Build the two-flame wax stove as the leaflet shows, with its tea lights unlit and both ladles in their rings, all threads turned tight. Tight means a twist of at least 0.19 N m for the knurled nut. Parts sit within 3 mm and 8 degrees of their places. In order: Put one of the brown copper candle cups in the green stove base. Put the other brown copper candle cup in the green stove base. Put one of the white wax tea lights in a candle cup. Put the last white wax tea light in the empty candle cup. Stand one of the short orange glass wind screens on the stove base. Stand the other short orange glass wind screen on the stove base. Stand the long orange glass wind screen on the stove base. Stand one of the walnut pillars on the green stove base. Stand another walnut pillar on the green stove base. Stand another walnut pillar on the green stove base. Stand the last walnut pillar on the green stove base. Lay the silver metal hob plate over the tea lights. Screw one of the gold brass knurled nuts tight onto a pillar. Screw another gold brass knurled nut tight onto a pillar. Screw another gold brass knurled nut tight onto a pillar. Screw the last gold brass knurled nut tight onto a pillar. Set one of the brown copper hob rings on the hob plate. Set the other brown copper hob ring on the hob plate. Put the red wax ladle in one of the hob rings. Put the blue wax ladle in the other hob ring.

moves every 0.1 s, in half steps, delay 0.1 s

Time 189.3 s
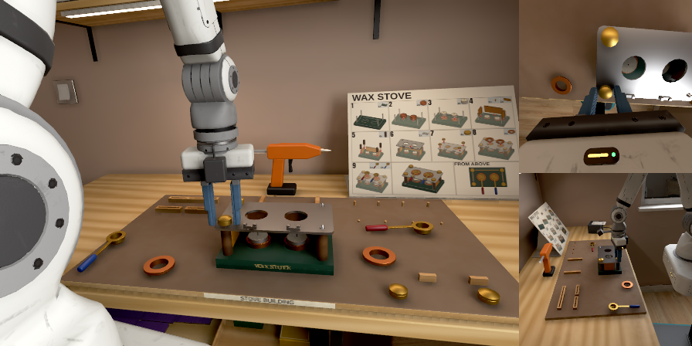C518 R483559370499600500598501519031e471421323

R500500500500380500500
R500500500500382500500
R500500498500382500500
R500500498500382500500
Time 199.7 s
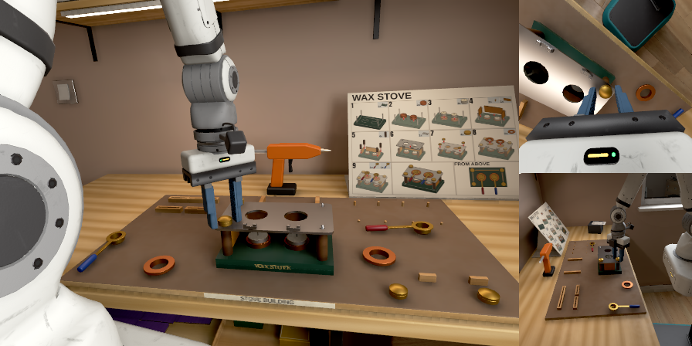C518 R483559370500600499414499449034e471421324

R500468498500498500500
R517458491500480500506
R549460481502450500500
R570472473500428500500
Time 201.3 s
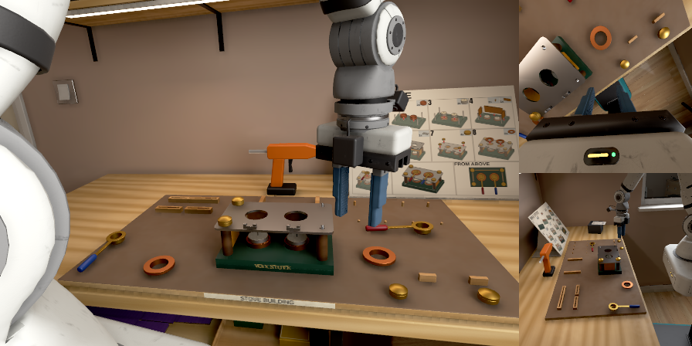C518 R535550349499600500577501436040e491420309

R551574479498446500500
R529582490500466500500
R512566495
R502540498500496498500
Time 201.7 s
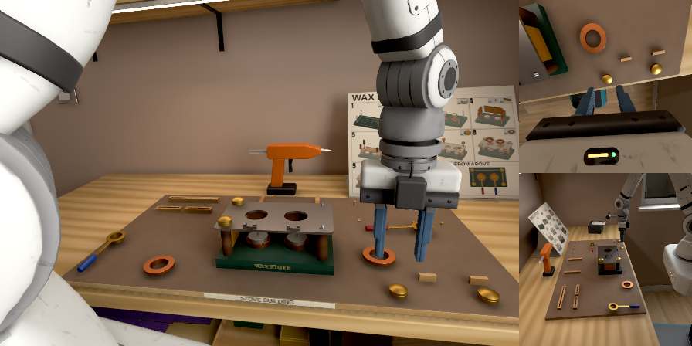C518 R547564344498600500596501473040e505428315

R500516500
hold
hold
hold
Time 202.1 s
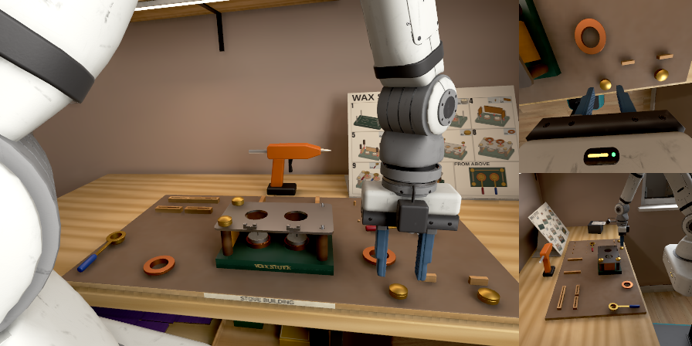C518 R547569344499600499597501475040e508431317

hold
R500516500
R498532500
R498538500
R500532500502500500460
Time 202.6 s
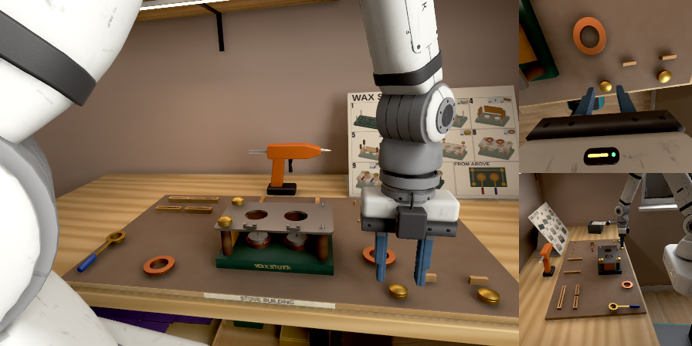C518 R547573344499600499597501475040e510433318

R500520500
hold
hold
R500500498
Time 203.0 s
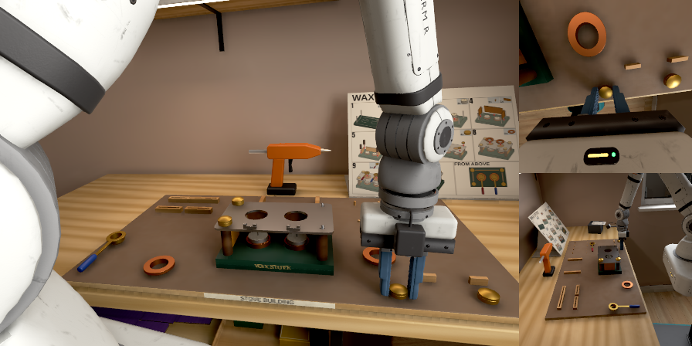C518 R547577344499600500597501475025e513435320

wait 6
R500502500
hold
hold
R500480500
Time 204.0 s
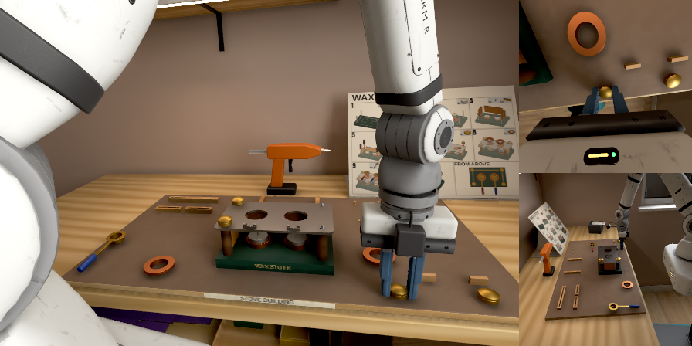C518 R547577344499600500597501475024e513435320

R498456502500496500500
R493430513500478500500
R487416523498456500500
R482426535498436500500
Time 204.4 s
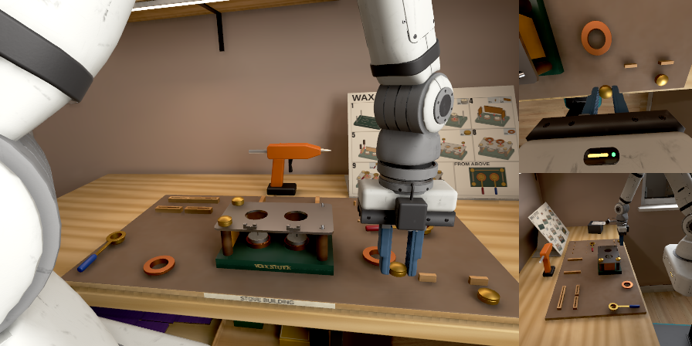C518 R546566346499600500599501486024e508430317

R479446544500422500500
R479466545500418500500
R479478545500418502500
R479488545500416502500
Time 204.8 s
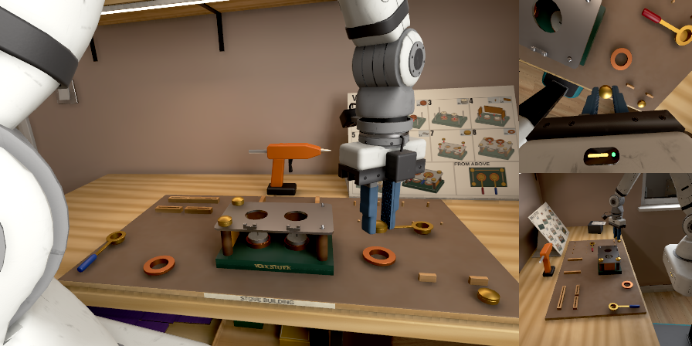C518 R541556355500600499590500543024e498425316

R477492546502416500500
R477496546502416500500
R477498546500416500500
R479500545500416500500
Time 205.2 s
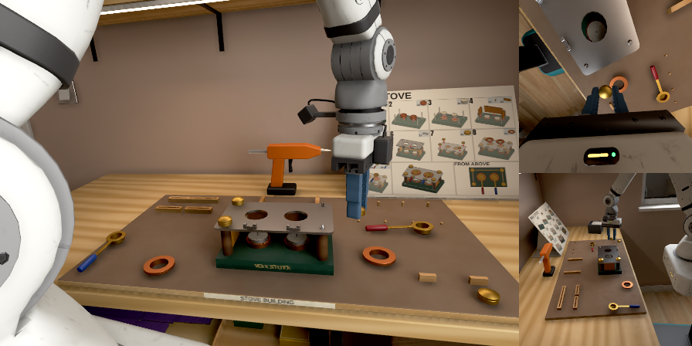C518 R536554366500600499540501592024e495426321

R479500545500416502500
R479500545500416502500
R477502546502416500500
R477500546502418500500
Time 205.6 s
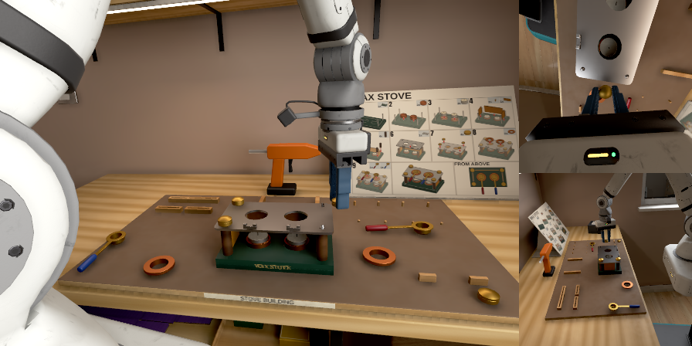C518 R531555376500600500477500597024e493428326

R479500542500422500500
R484504533500438500500
R489504523500456502500
R495502510500476500500
